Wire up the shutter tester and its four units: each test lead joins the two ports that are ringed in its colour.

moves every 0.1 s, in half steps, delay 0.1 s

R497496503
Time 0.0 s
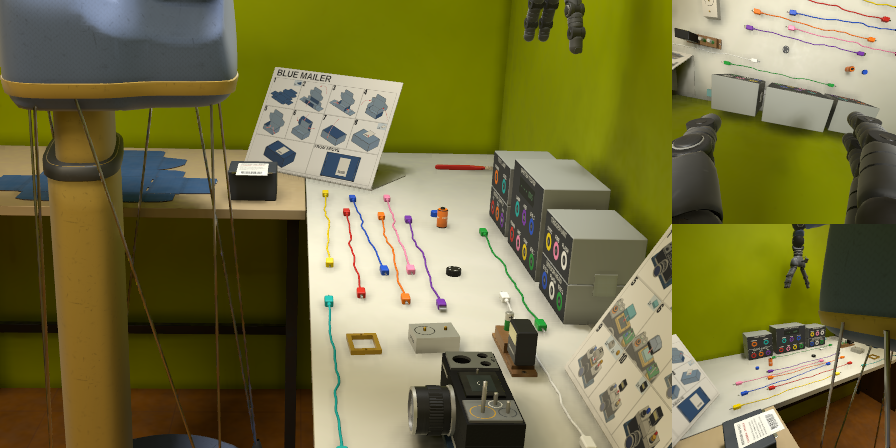C519 R603549671500600500482500598152t500408677i515590678m485590678e542440585

hold
hold
R497498501
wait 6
R497502503
R497514503e503522499
R497532503e503540499
R497544501e503550499
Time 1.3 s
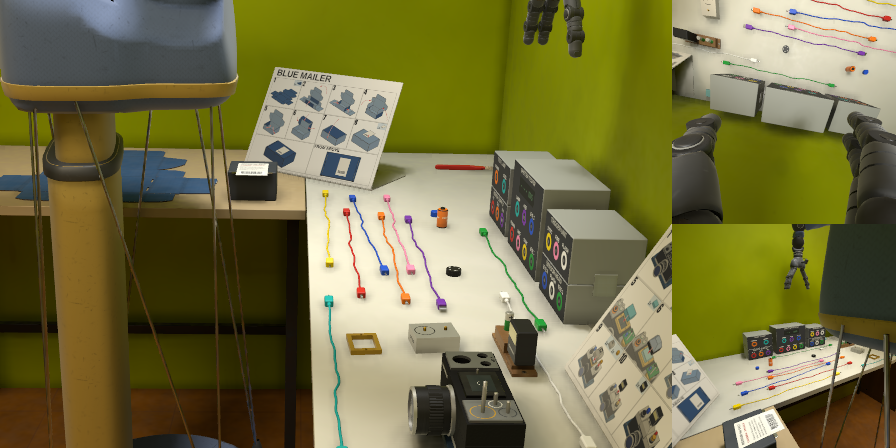C519 R603552672500600500482500598152t500408677i515590678m485590678e542442585

R497546501e503548499
R497542501e503546499
R497536503e503544499
R497534503e503544499
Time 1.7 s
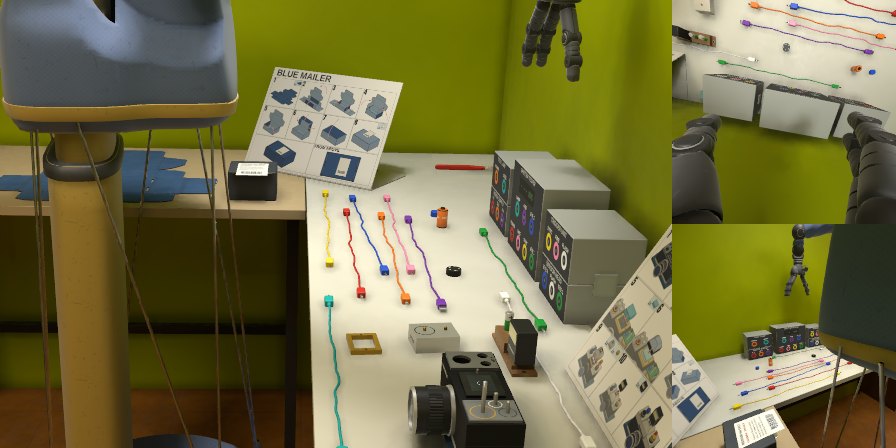C519 R603562671499600500482500598152t500408677i515590678m485590678e542451585

R495528502e501540498
Re498530499
hold
R497496503
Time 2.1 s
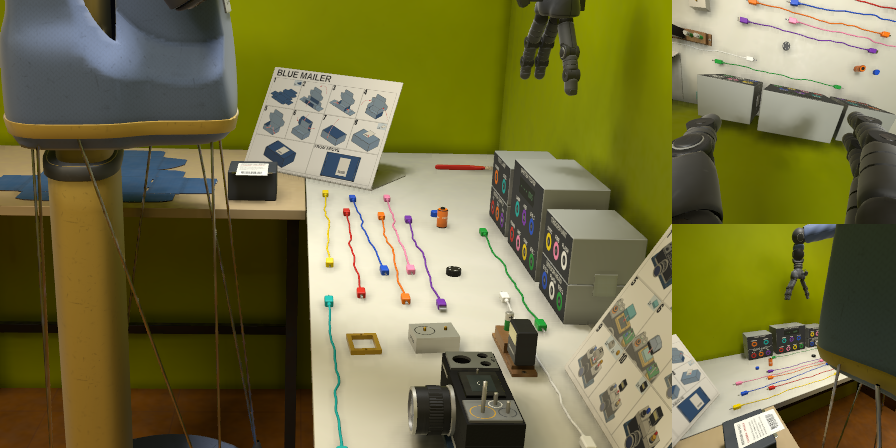C519 R603567671500600500482500598152t500408677i515590678m485590678e542459585

hold
hold
hold
B493500501
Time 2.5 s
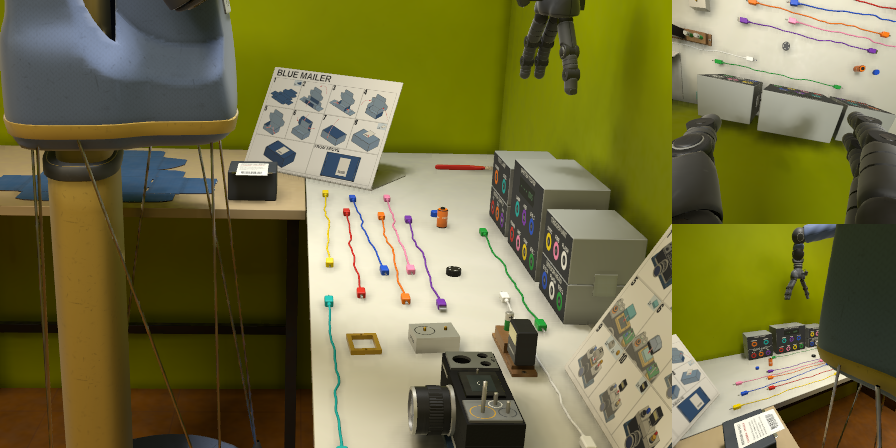C519 R603567672500600500482500598152t500408677i515590678m485590678e542459585

R497498501 B479499504
B465499507
B454499509
B450499509
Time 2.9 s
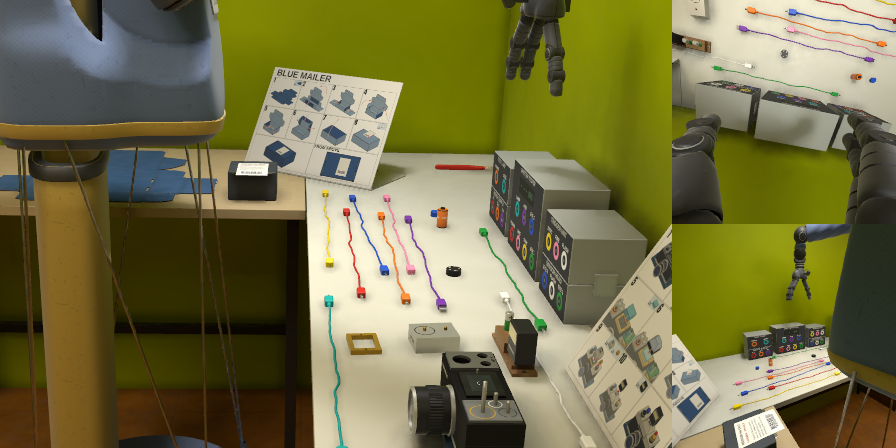C519 R593568672499600500480500598152t500408677i515590678m485590678e534459584

B454498509
B464499507
B478500504
hold
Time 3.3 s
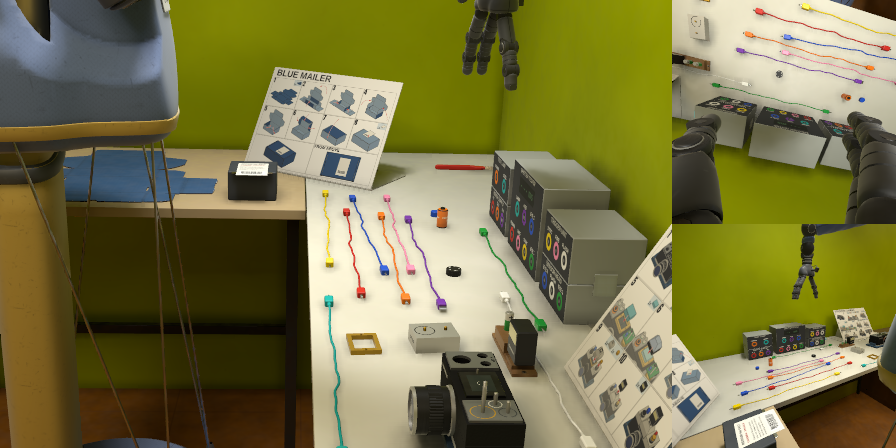C519 R574567672500600500478500598152t500408677i515590678m485590678e519459584

hold
hold
hold
hold
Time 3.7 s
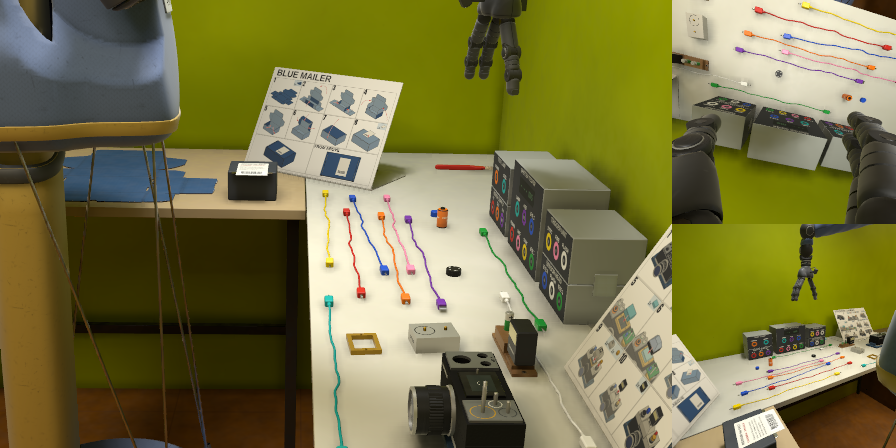C519 R576568673499600500478500598152t500408677i515590678m485590678e518459584

hold
hold
hold
R499498502
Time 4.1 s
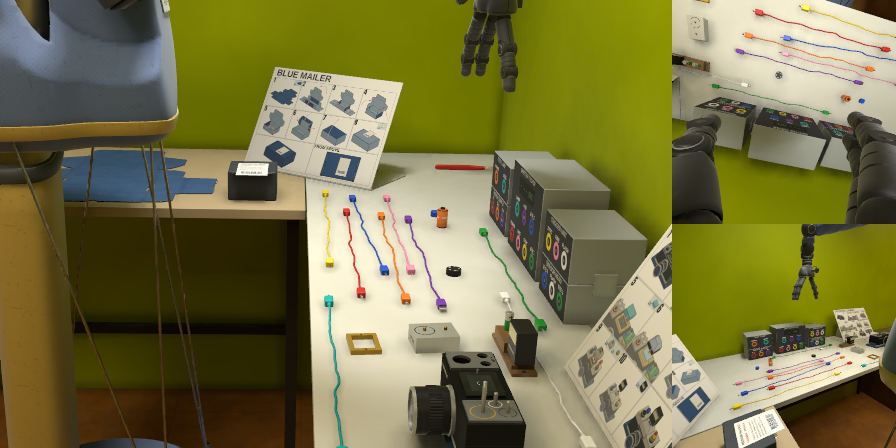C519 R575567673500600500478500598152t500408677i515590678m485590678e517459583

hold
hold
R496494500
R498494499
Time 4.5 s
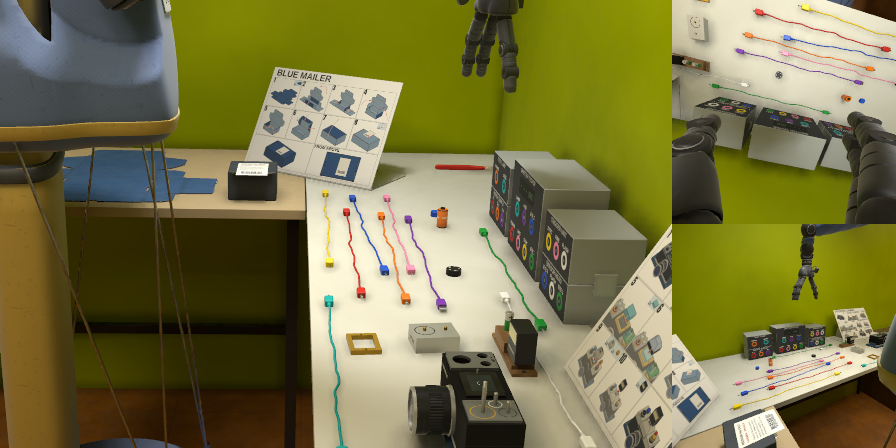C519 R575567673500600500478500598152t500408677i515590678m485590678e517459583

R499496497501500498500
R499496497
R498494495501498498500e495496496
R499492493e493492495
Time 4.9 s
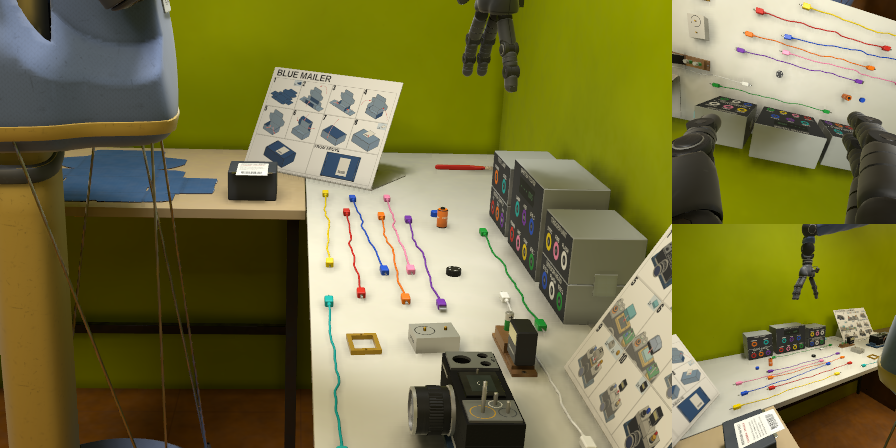C519 R575567672500600500478500597152t500408677i515590678m485590678e517459582

R499490493e494496493
R499492493501500498500e493498491
R499492491501500496500e491496490
R499490491501498496500e490496487
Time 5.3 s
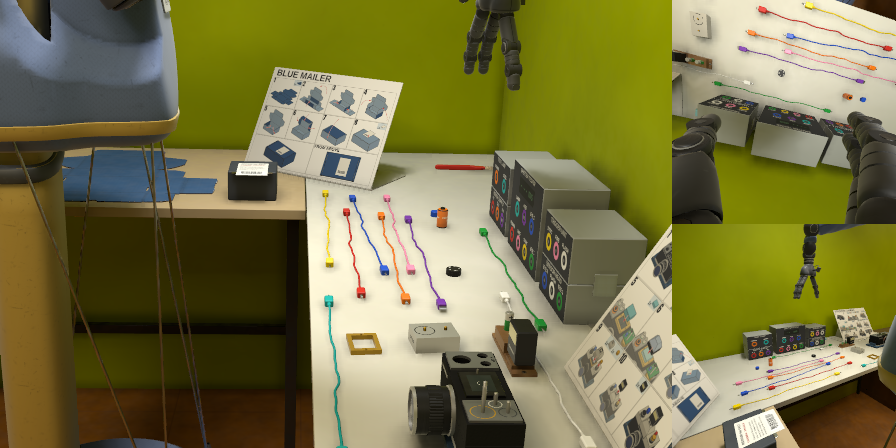C519 R576566670501600501477499597152t500408677i515590678m485590678e514457581

R497488490e491496490
R498488488501498498500e489494489
R501488487501498496500e487492488
R499488487e486492486
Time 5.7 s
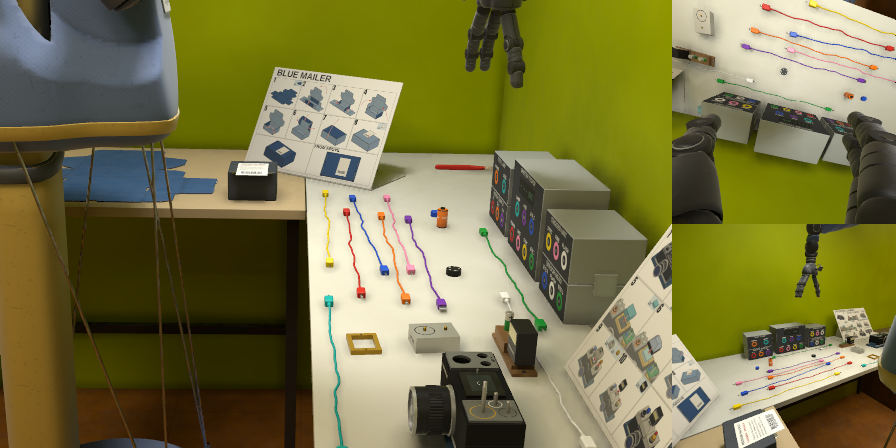C519 R576564667503600502476499597152t500408677i515590678m485590678e512454579

R498488484501500496500e484492485
R500486483501498496500e483494483
R500486483501498496500e483494483
R499488482501498496500e481492482
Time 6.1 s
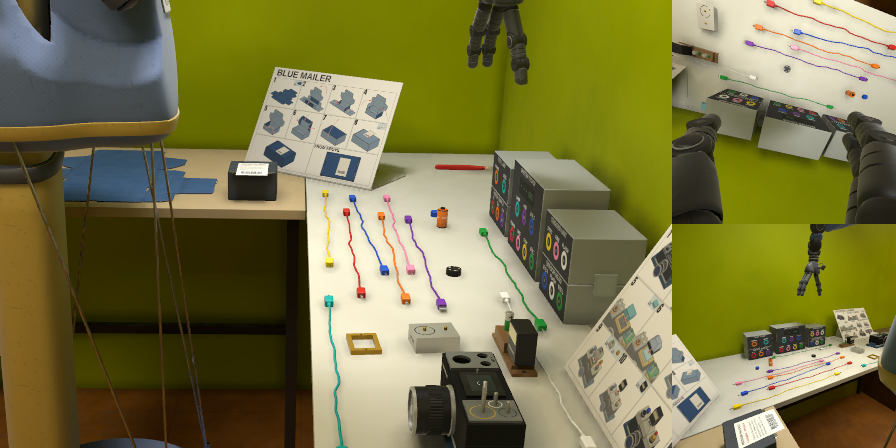C519 R577561663506600504474498597152t500408677i515590678m485590678e508452575

R496486483503498497500e480490481
R497486481503498497500e478492478
R497484480502498494500e478492478
R497484480502498494500e478492480
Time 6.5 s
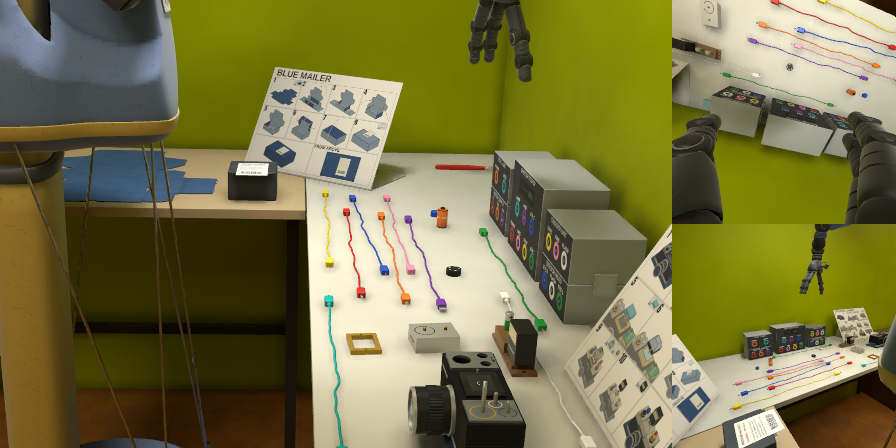C519 R577559658508599506473497596152t500408677i515590678m485590678e503449571

R497484480504498495500e476492480
R496486479503496497500e475494477
R496484479504496495500e475494477
R496484479504498495500e473494476
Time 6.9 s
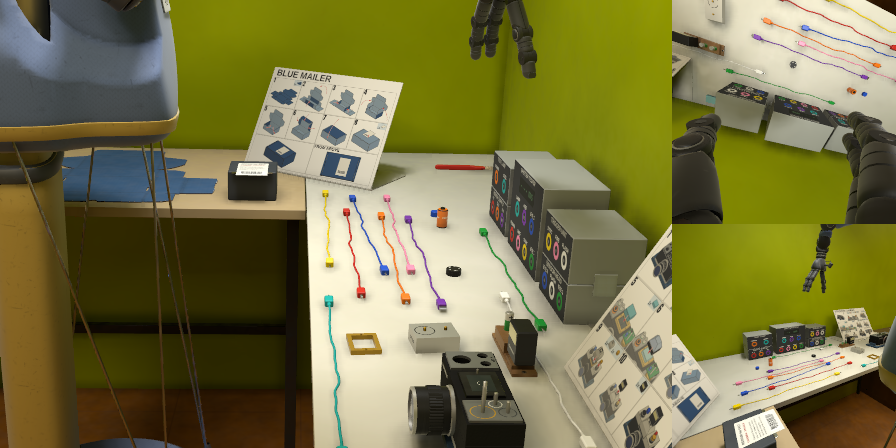C519 R577557653511599509470495595152t500408677i515590678m485590678e497446567

R494484478504498495500e471494475
R494484478504496495500e469494475
R492484477504496495500e469496475
R490486477504498495500e468498472
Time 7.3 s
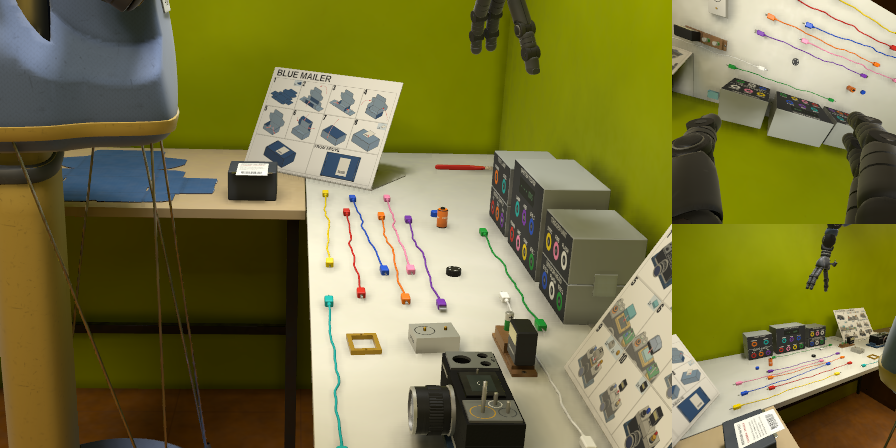C519 R576554648515598513468493594152t500408677i515590678m485590678e490444561

R492486477505498493500e468498472
R492484477505496493500e466498471
R489486478506496496500e466500471
R489488480506496496500e466502471
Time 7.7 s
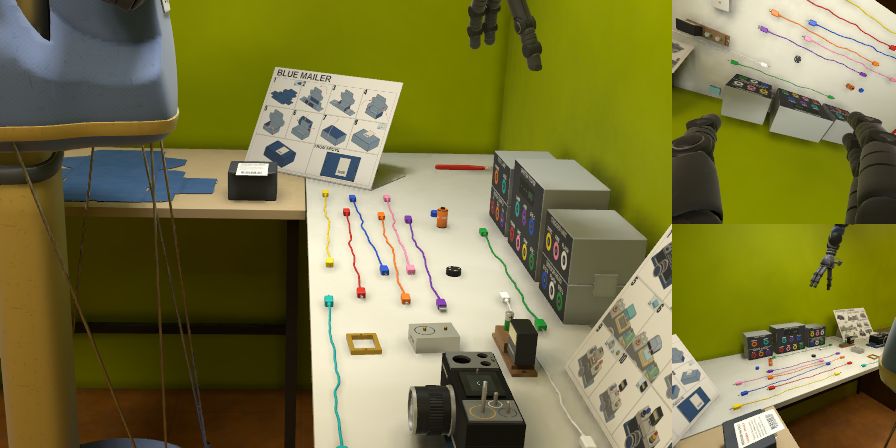C519 R575551643518597517465490593152t500408677i515590678m485590678e482442556

R489486480507496494500e464504471
R488486482507496494500e463506470
R486488481507494494500e463508470
R485488483507494494500e463508470
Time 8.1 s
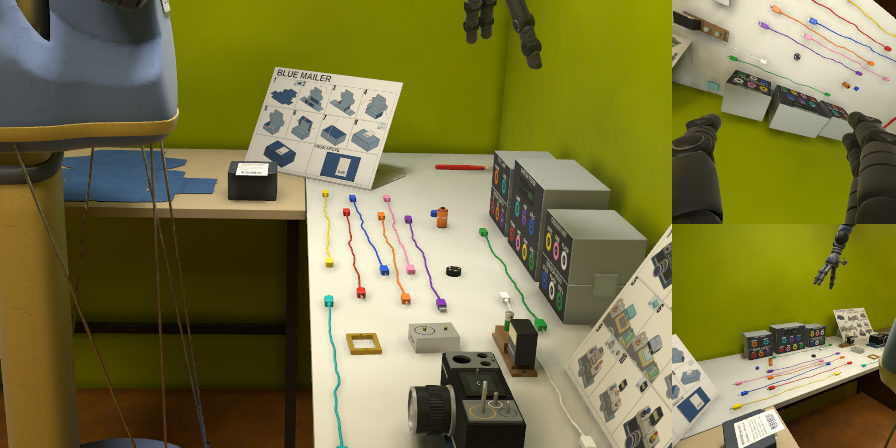C519 R573549638522595523462487591152t500408677i515590678m485590678e473442550

R484488485509496493500e461508469
R484490485509496493500e461512467
R484490487509494495500e463514468
R483490489509494493500e463516470
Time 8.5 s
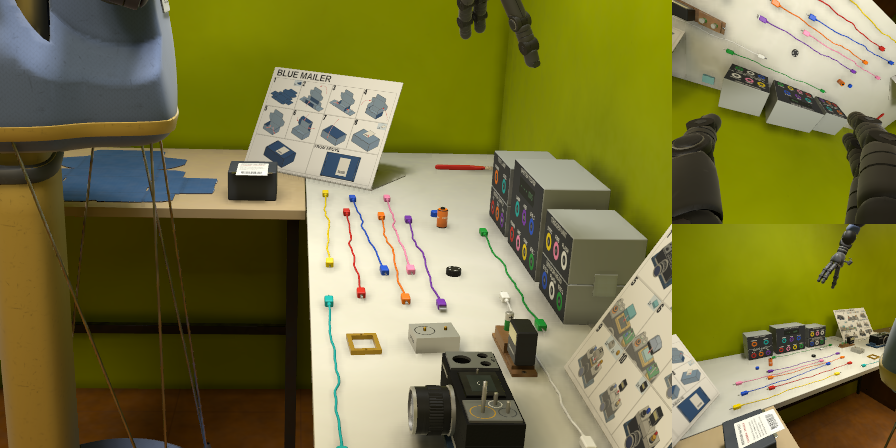C519 R570547635525592530457483589152t500408677i515590678m485590678e464443543

R482490491509494493500e461518467
R481490493509494493500e463522468
R481490494509494493500e463522468
R480492496510494491500e463524470
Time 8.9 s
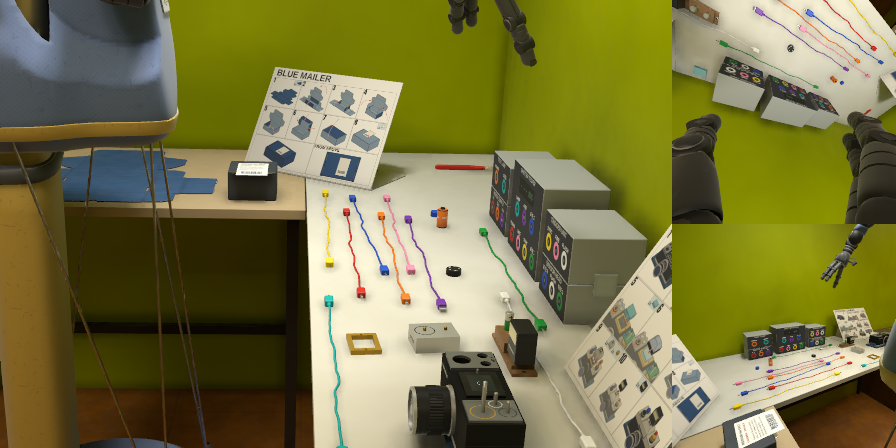C519 R567546632528588538452479585152t500408677i515590678m485590678e456445537

R480492501512492492500e463526468
R480492503512492492500e465530469
R480490503512492492500e465532469
R478492506512492492500e467534469
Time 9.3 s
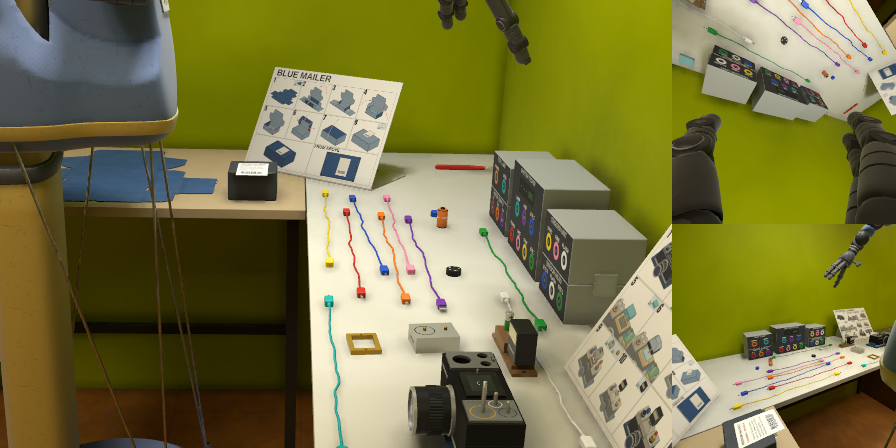C519 R563544632531582547446475580152t500408677i515590678m485590678e447450531

R478496506511494494500e468538468
R477504497510498496500e470548467
R475520488510502502500e473562461
R473536481510506508500e480574459
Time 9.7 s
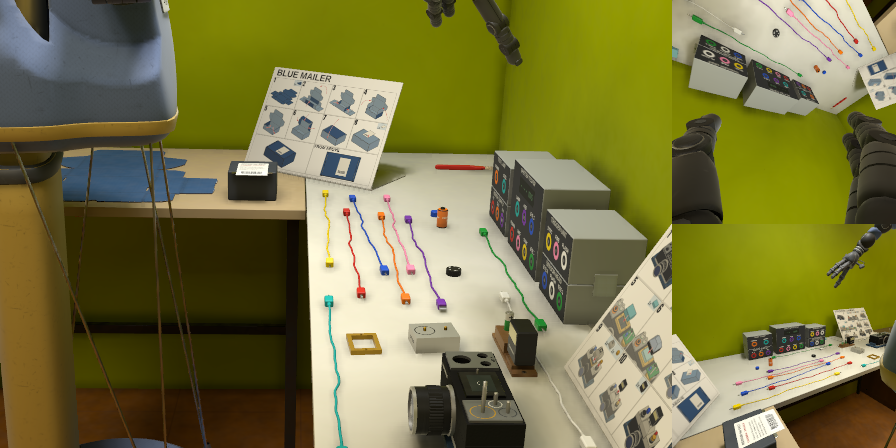C519 R559545632533577555443470576152t500408677i515590678m485590678e440457525

R477544478509508510500e484578464
R480546479507510509500e487576467
R483544484506510511500e490574470
R484544491506510511500e496570477
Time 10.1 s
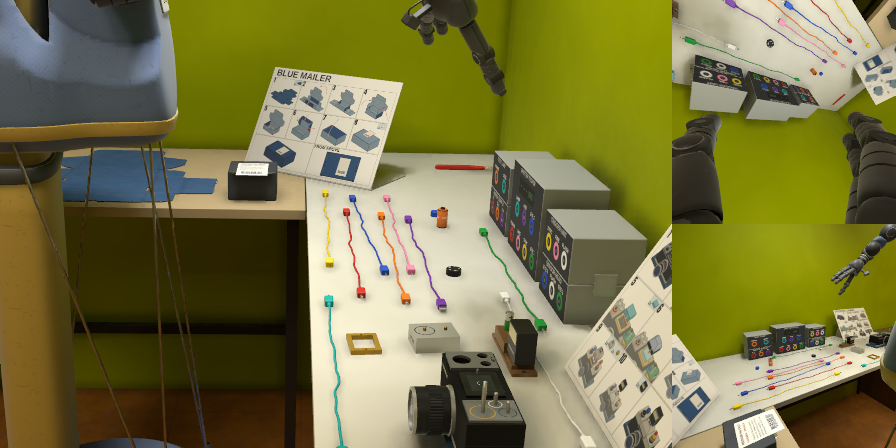C519 R555555627531575558450461577152t500408677i515590678m485590678e436473517

R484546496506508511500e499570480
R485544500506506511500e501570481
R484546507506506511500e504570484
R484546513504504510500e511568489
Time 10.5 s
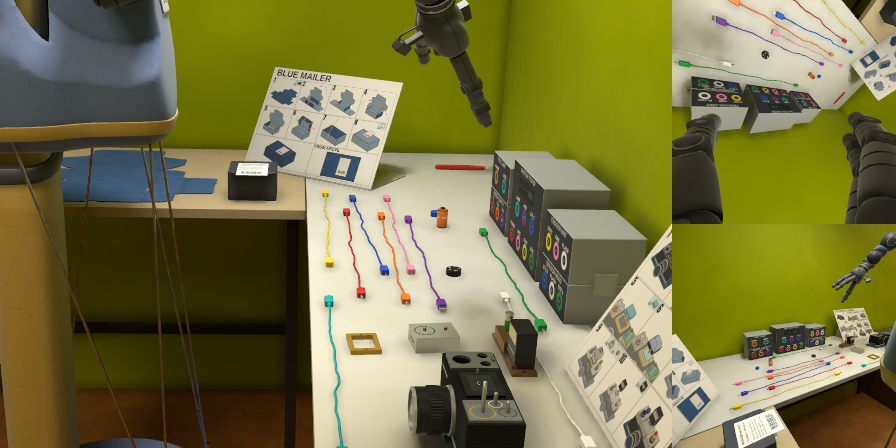C519 R552565626528574561458452577152t500408677i515590678m485590678e436489512

R484546519504502510500e516566493
R481544525504502510500e515562495
R482544529504502510500e518562499
R482542534504500512500e524562499
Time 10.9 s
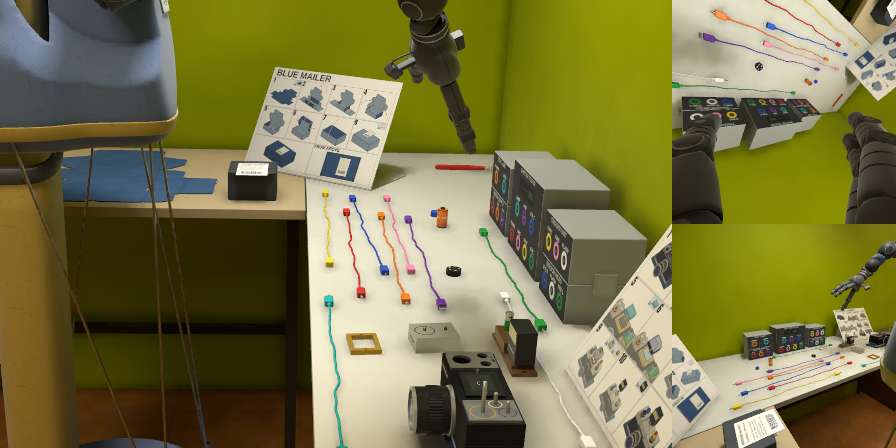C519 R548576631524574563464446576152t500408677i515590678m485590678e439504510

R484540539504498512500e531556504
R483542543502498512500e532556506
R481540546502496512500e531556508
R481534548503494510500e535550510
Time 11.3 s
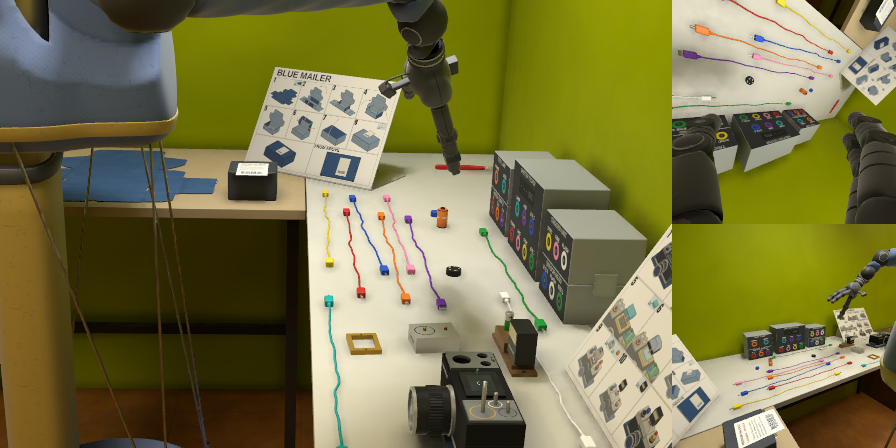C519 R545585638517574565468441574152t500408677i515590678m485590678e446518511

R482530551501494509500e540544514
R480532555498494510500e545542518
R480528555499494508500e544542520
R478526554499492508500e547540523
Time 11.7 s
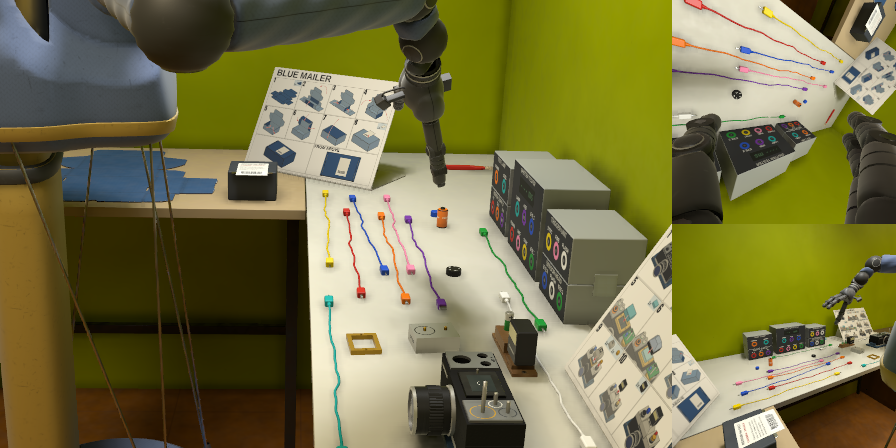C519 R541593649509574567469438572152t500408677i515590678m485590678e456529515

R478526556496490509500e549532524
R479522556497490507500e553528528
R478520556495490507500e550522526
R477520553493490506500e551520529
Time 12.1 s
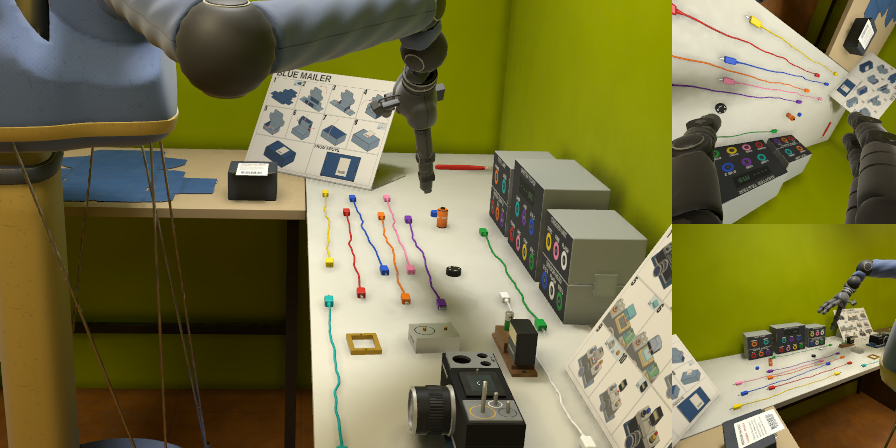C519 R536600662498575566468437571152t500408677i515590678m485590678e468537521

R475518552493490506500e552518532
R475516550493488506500e555514535
R476514549492488503500e553510534
R477512547490488503500e554506537
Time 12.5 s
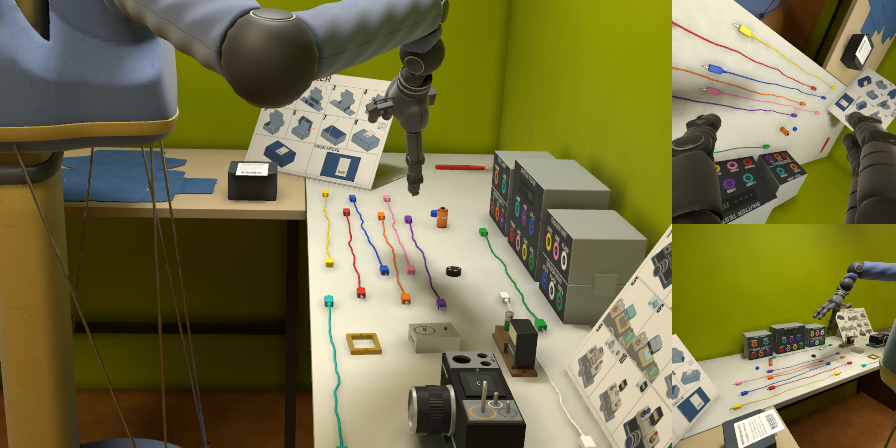C519 R532604672491578562465439571152t500408677i515590678m485590678e480541528

R477512542490488503500e553502539
R477510540490488503500e552496538
R478510539488488502500e553496541
R478508534487488501500e551492540
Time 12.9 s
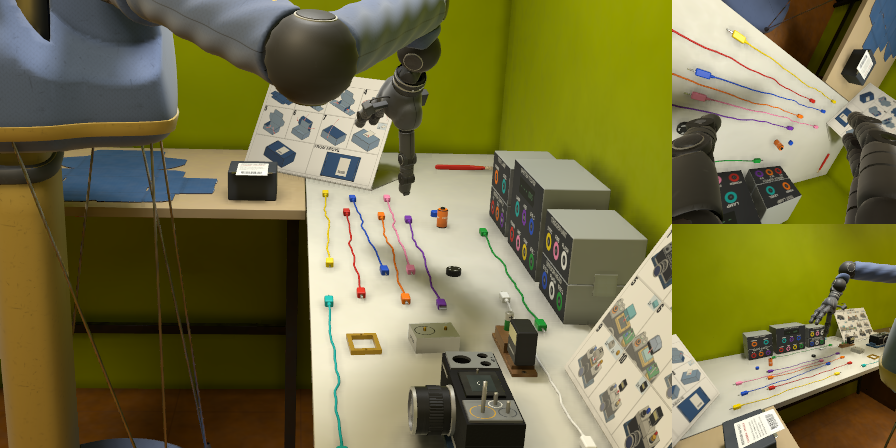C519 R527607681484582555460444572152t500408677i515590678m485590678e493542537

R479506530487488499500e547486538
R483504526487490499500e545478538
R489504522488494502500e539476533
R494502515488500502500e529476525
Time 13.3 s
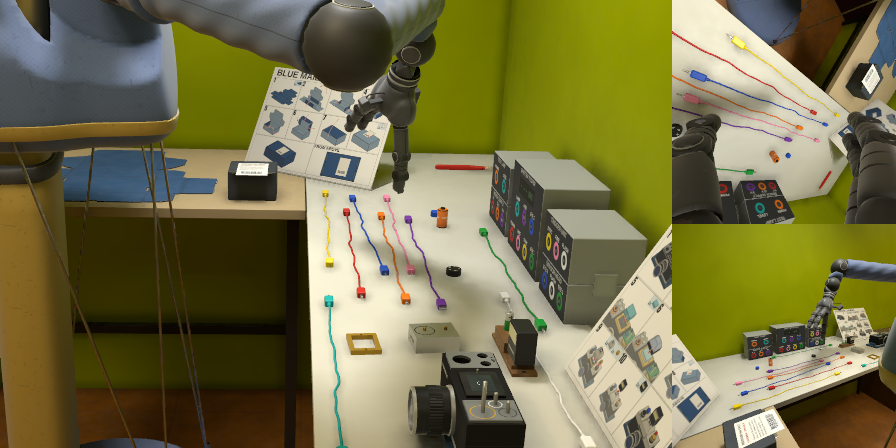C519 R523610688479587545453451574152t500408677i515590678m485590678e504539547

R499500508489504500500e524468520
R500498506489506500500e518468514
R500498504491506501500e517472516
R503498503491506501500e517468516
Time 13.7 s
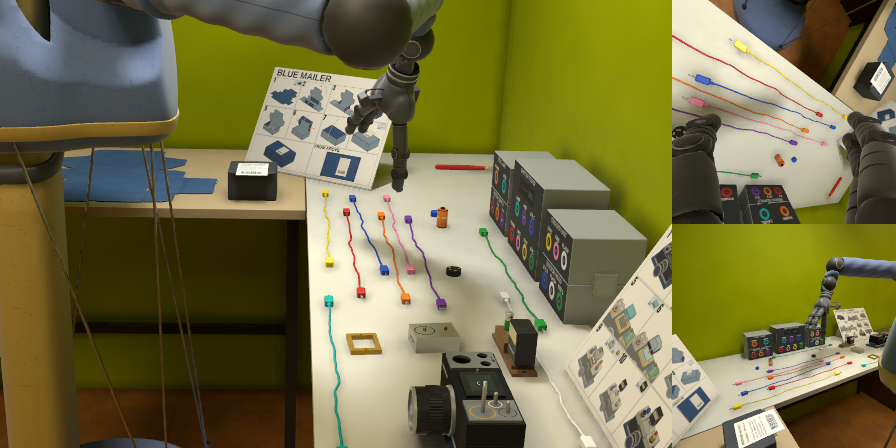C519 R523611689480590538456457579152t500408677i515590678m485590678e511532552

R504498501489508500500e516468515
R504498501489508500500e516466515
R504496500489508500500e514464514
R506496496490508498500e511466509
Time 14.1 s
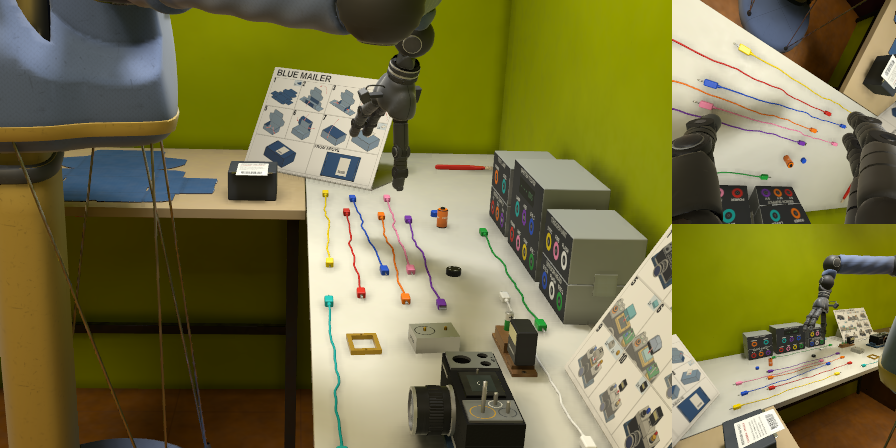C519 R524611689481593533461463584152t500408677i515590678m485590678e515525556

R506496496492506499500e508464507
R504498495492506499500e508470507
R507494494490508498500e508468512
R507496494490508498500e507470514
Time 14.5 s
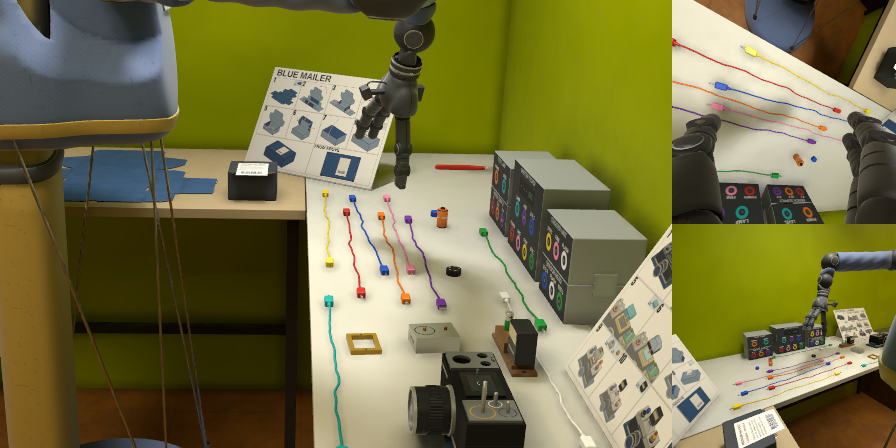C519 R526610687484595527465469588152t500408677i515590678m485590678e517517559

R507496492490508498500e506470507
R507494492492508499500e503466508
R506496491492508499500e503470508
R506494490491508496500e502472505
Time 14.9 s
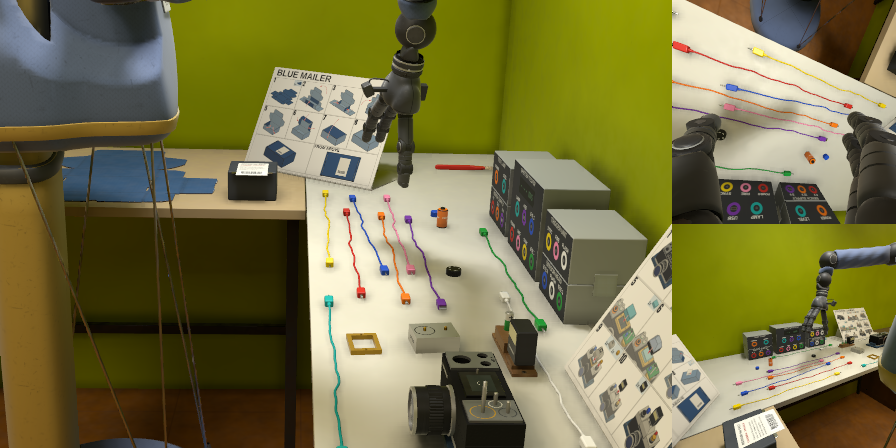C519 R529611685486597522471475592152t500408677i515590678m485590678e519509562

R508492490491508496500e503470508
R508496490493506497500e502468512
R508494490493506497500e500470504
R507492488493508497500e499472508
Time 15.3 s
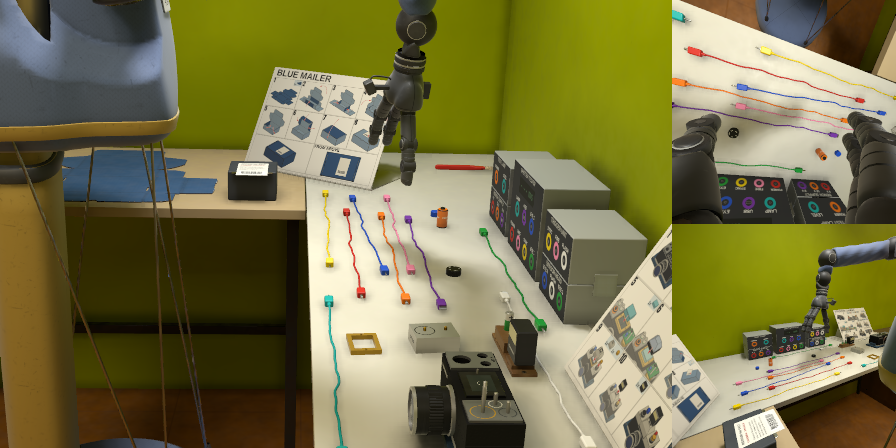C519 R531610682490598517476481595152t500408677i515590678m485590678e520502565

R507492488493508497500e499474504
R509492489493506497500e500478506
R509494489493506497500e501478509
R506492490493506497500e500476506
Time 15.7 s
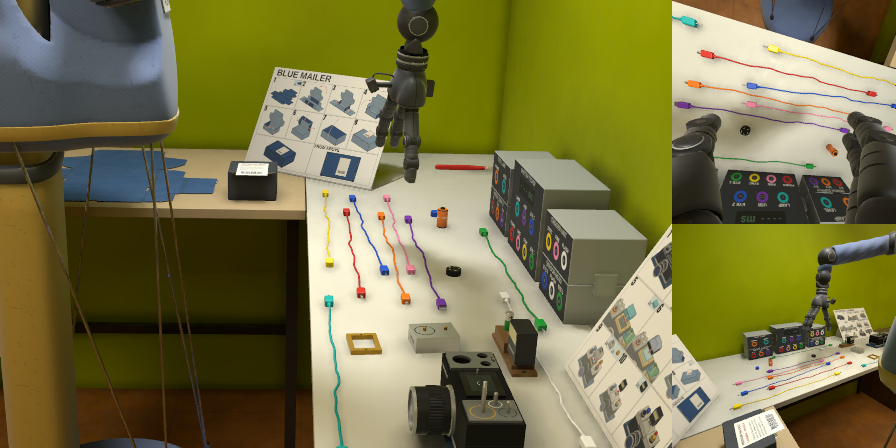C519 R534609679492599512481487597152t500408677i515590678m485590678e520496567

R506492490494506498500e498478506
R506492490494506498500e498480506
R505494487494506498500e497482503
R506492490495506496500e497484503
